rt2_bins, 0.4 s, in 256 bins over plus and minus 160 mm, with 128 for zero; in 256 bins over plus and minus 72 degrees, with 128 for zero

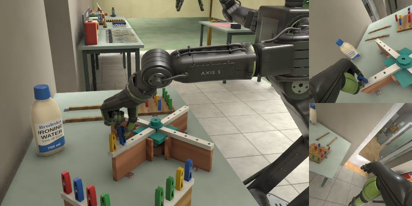R 351 -384 383, 0 0 -100, 100 0 0, 96, tips 15 -12 123, 21 106 124, 4 106 125, -13 107 122, -28 104 102. L 599 426 126, 5 -3 -100, -84 54 -6, 0, tips 15 -37 123, 16 -57 125, 7 -45 62, -10 -42 56, -22 -42 51. Base. Camera 506 1062 464, 1 -93 -38, -100 -2 0

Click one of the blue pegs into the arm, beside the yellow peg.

0 128 128 128 128 128 128 0 128 128 128 128 128 128 128 128 128 128 128 128 128 128 128 127 128 125 128 128 128 255 128 128 128 128 130 128 128 128 128 128 127 128 128 128 128 128 128 128
